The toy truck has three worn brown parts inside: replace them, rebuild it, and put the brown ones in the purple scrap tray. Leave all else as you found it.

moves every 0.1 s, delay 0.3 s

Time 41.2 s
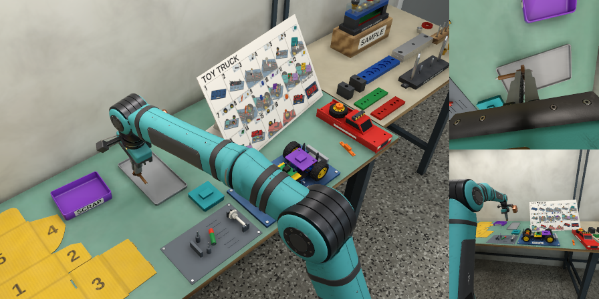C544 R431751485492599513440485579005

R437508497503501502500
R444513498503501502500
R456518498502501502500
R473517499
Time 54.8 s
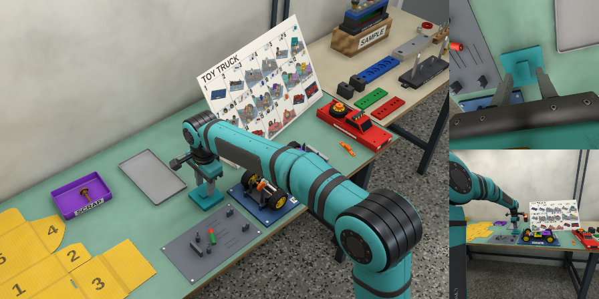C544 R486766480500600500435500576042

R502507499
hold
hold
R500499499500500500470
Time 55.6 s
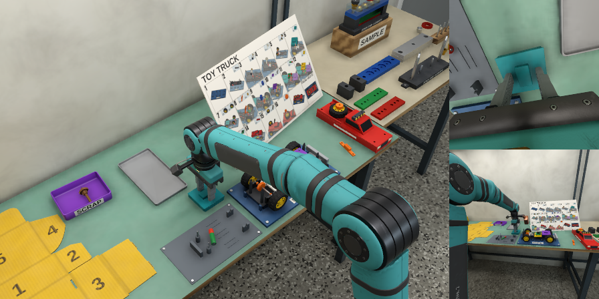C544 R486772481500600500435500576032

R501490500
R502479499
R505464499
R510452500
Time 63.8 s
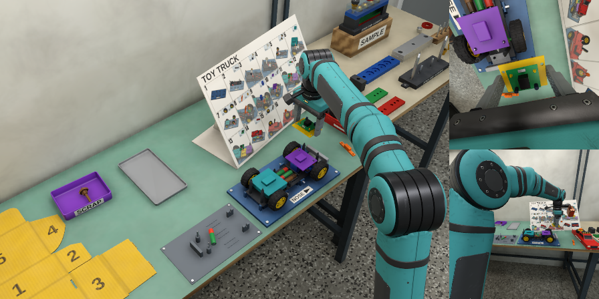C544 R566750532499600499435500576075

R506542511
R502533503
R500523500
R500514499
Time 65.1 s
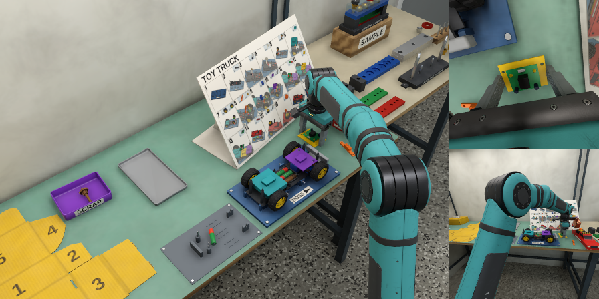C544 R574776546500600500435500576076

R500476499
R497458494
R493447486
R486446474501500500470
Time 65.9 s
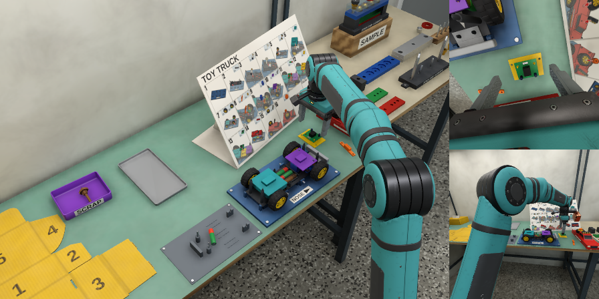C544 R571757540500600500435499576073

R469490442
R469495442
R469500442
R473509448
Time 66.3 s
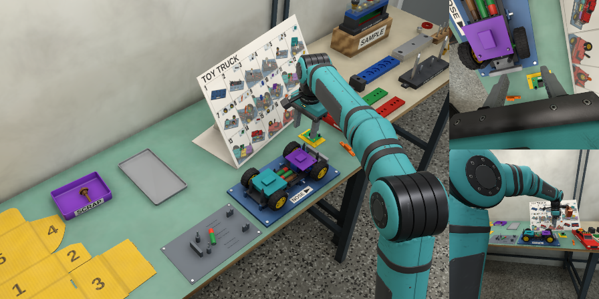C544 R561750523500600501435499576058

R478519458
R486527474
R493529487
R498523496
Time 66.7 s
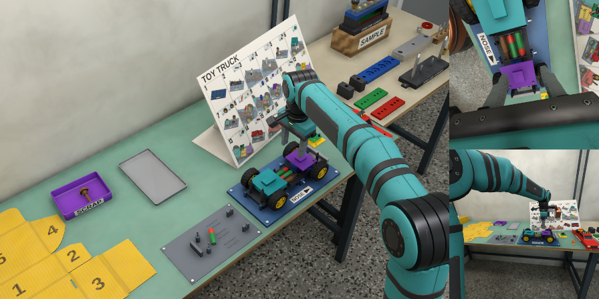C544 R550750503500600501435499576058

hold
R501503499
hold
hold
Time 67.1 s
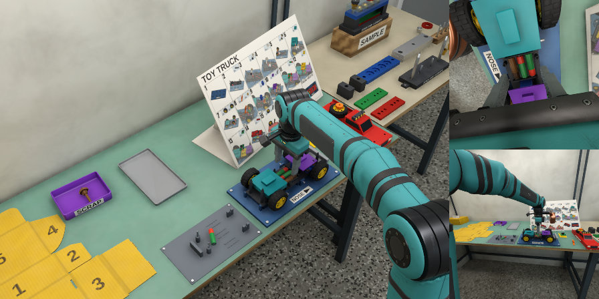C544 R546760496500600500435500576058

hold
R500506499
R500513499
R500517499
R500515499
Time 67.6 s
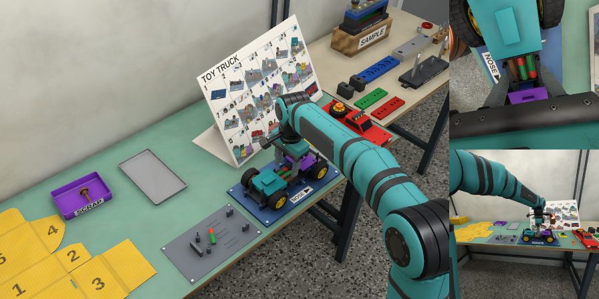C544 R547761496500600500435499576058

R500509499
R499503500
R496499505
R492499509
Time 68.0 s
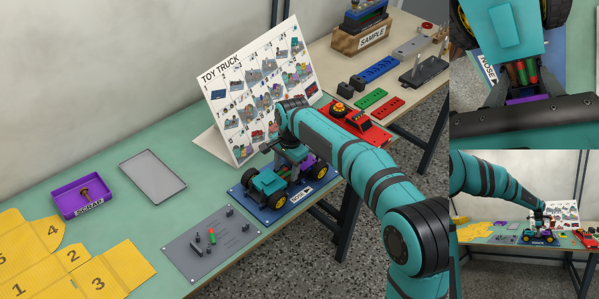C544 R547767496500600500435500576058

R492499508500500500500
hold
R494496507
R495494506
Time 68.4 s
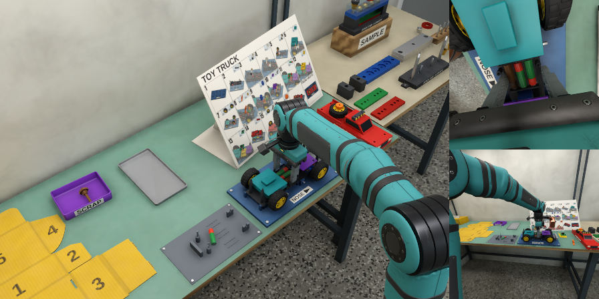C544 R546768497500600499435501576061

R495493506503500502506
hold
R499497501
R504499494504499503500
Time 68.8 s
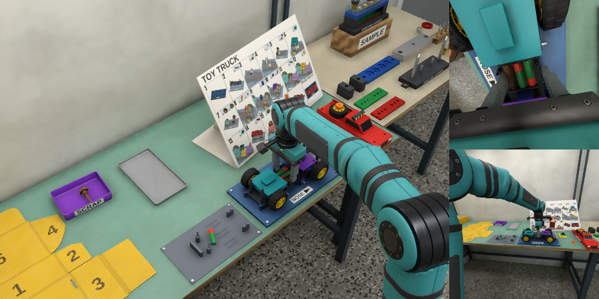C544 R546767497502600497435503576062

R508500489508499506500
R510499487512500510500
R511495487515500513500
R509496488515500513465
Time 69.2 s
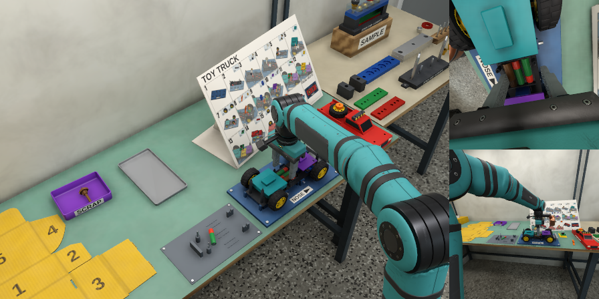C544 R545765497501600499435501576058

R506501493511500509500
R501505498
R499505501
hold
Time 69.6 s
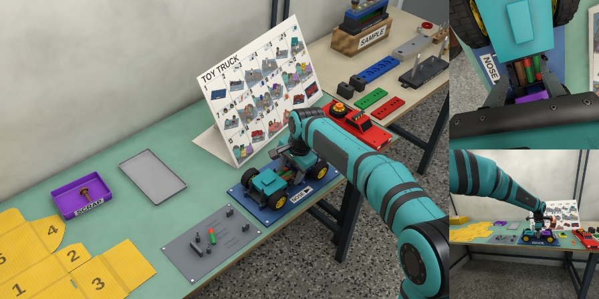C544 R549765493487598515436480574057

hold
R500499499500500500485
R500499499
hold
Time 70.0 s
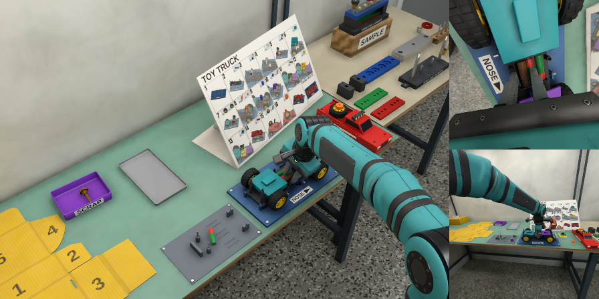C544 R549767493483597520437474573023

hold
R500497499500500500495
R500492499
R500487499
R500481499
R500482498
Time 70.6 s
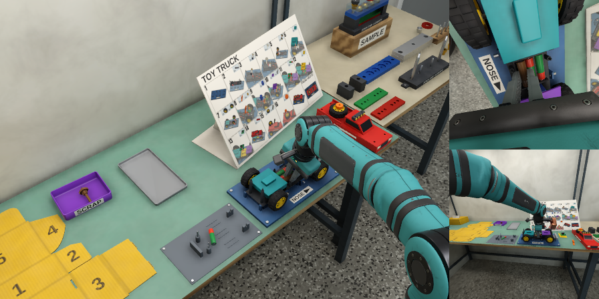C544 R549767493483597520437474573013

hold
R500497499
R500499500
hold
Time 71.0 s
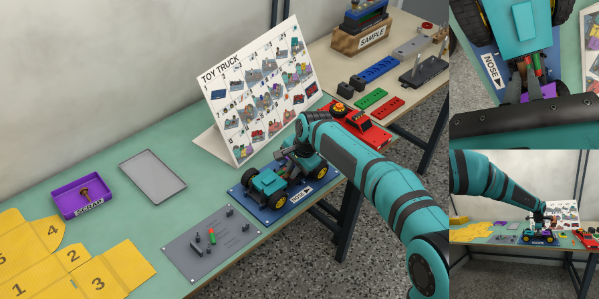C544 R550762493483597520437474573013

hold
R500487499
R498476499
R486473497
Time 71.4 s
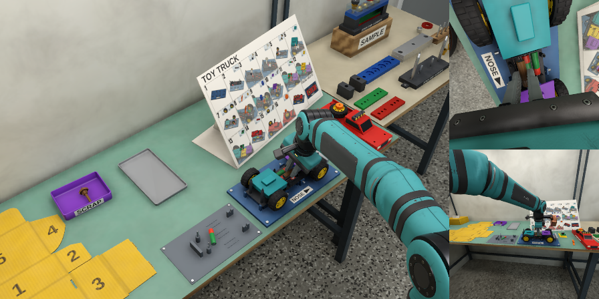C544 R549761493483597520437474573013

R470481495499500499500
R452490492498501498500
R441494491498501498500
R436496490498501499500
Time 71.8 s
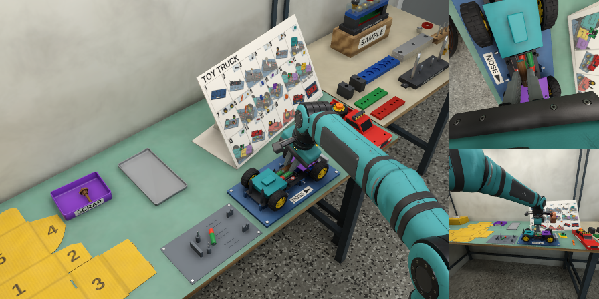C544 R547754492483597520437474573013

R434497489498501499500
R434499490497501499500
R434500490497501499500
R435501490497500499500
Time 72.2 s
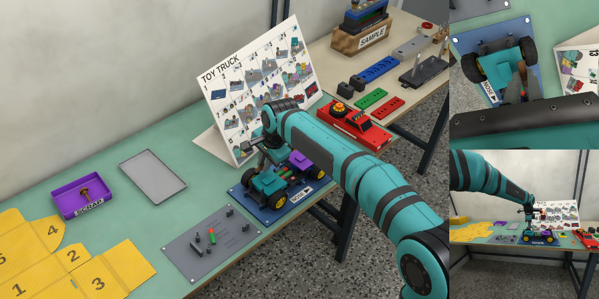C544 R522752489487598517438478575013

R434501490498500499500
R434501490498501499500
R434502490497501499500
R435502490497501499500
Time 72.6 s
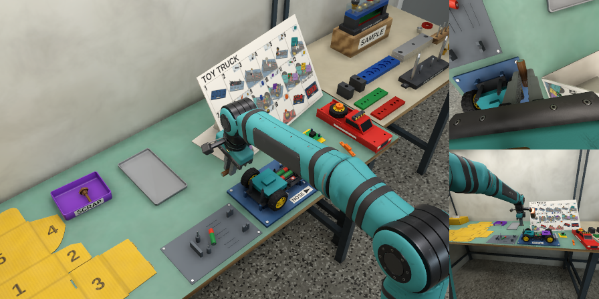C544 R498753486489598514438482576013

R435502490497501499500
R435502490498501499500
R435503490498501499500
R435503490498501498500
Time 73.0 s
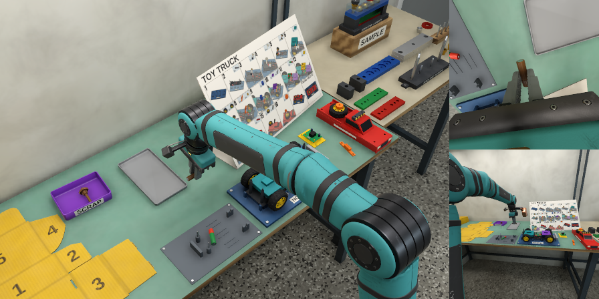C544 R476754483492599511439486578013

R436503490497501498500
R436503490497501499500
R436503490497501499500
R436503490
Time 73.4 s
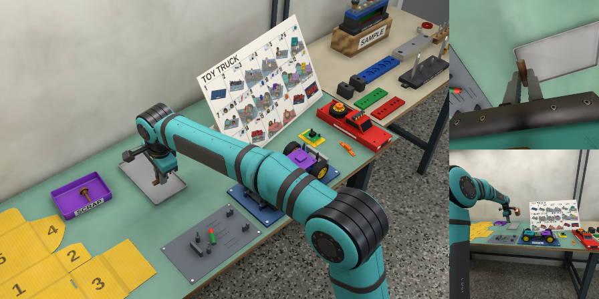C544 R449755479495600508439490579013

R435504490498500499500
R436505490497501499500
R436506491497501499500
R436507491497501499500
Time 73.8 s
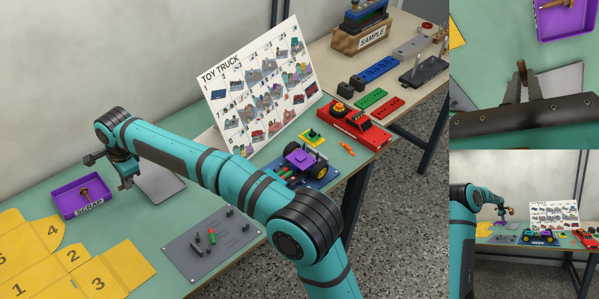C544 R427757476497600506440493580013

R438508491498501499500
R446511491498501499500
R459512493498500499500
R477508496
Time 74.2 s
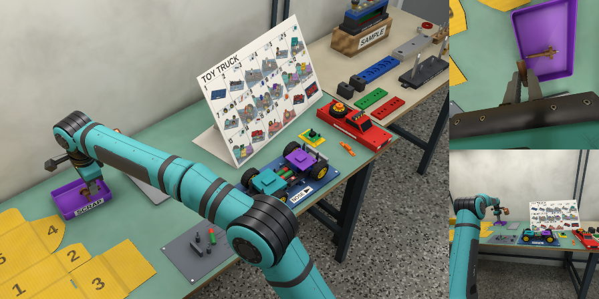C544 R403760472499600502441498581013

hold
hold
hold
hold
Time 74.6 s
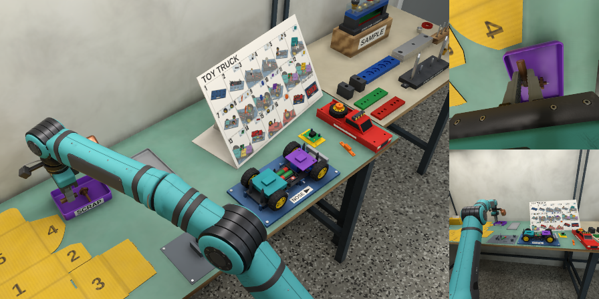C544 R389764470501600500441500581013

R501512500
R502523500
R502528500501500499500
R502521500
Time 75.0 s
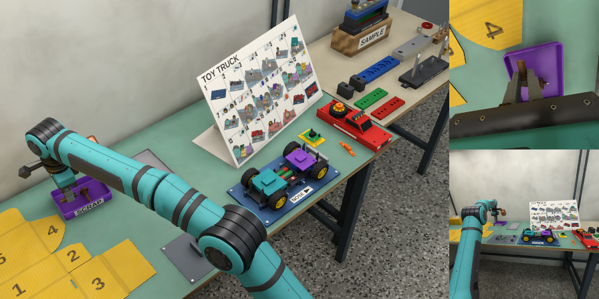C544 R389765470500600500441500581013

R501511500
hold
hold
R501499500500501500510
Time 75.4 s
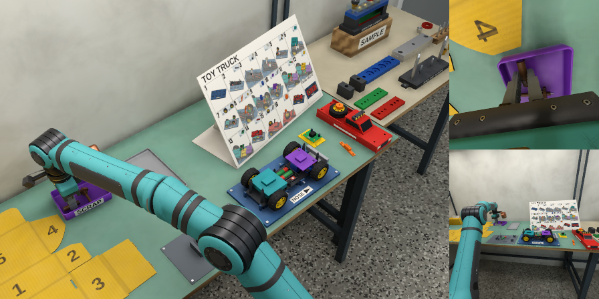C544 R389773470501600501441500581013

R501499500500501500507
R502497500
R502486499
R503475499500499501500
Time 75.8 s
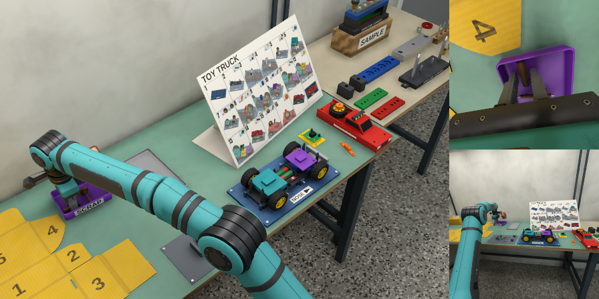C544 R389774471501600501441500581023

R512469496500495501500
R524470494500490500506
R541477490500486500500
R554485487500483500500
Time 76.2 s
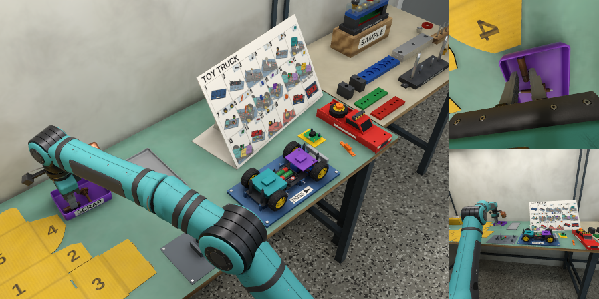C544 R389769470501600501441500581020

R562493485500482500500
R563497483500481500500
R563499483500481500500
R563499484500481500500
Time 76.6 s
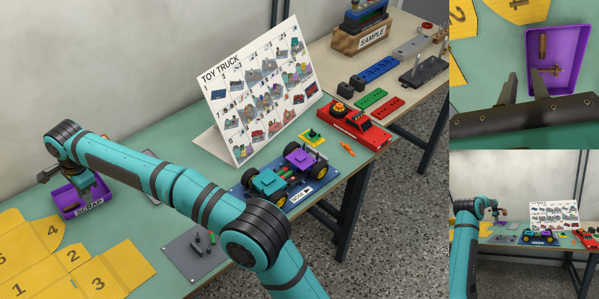C544 R405762467500600501427500569026

R563499485500481500500
R563499484500481500500
R563499483500481500500
R563498484500481500500
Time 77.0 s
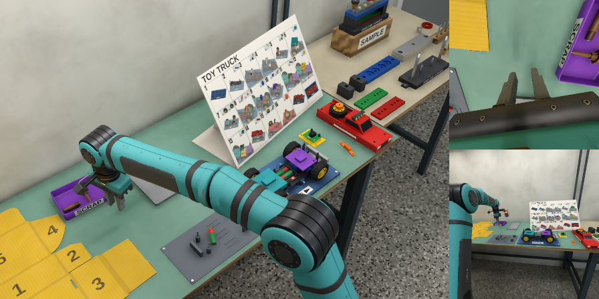C544 R430762460500600501411499546026

R563499484500481500500
R563499484500481499500
R563499484500481499500
R563499484499481499500
